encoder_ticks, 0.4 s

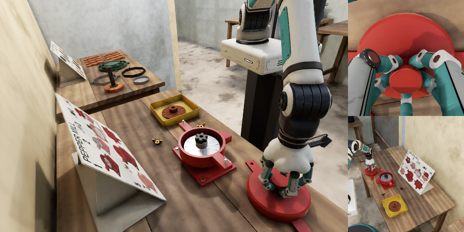R joints -63 54 80 0 46 31, 346 562 55, 0 0 -100, 85 53 0, 30, tips 0 -22 146, 20 -7 145, 14 18 145, -14 20 146, -22 -8 146. Torso joints 718. Camera 675 816 517, -20 -82 -54, -95 30 -10
1332,2663,2955,2051,2573,2398,30,0,-22,146,20,-7,145,14,18,145,-14,20,146,-22,-8,146,718

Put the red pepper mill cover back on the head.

1333,2606,2969,2052,2615,2397,15,0,1,132,-10,4,123,-6,-8,123,6,-9,123,11,4,122,718
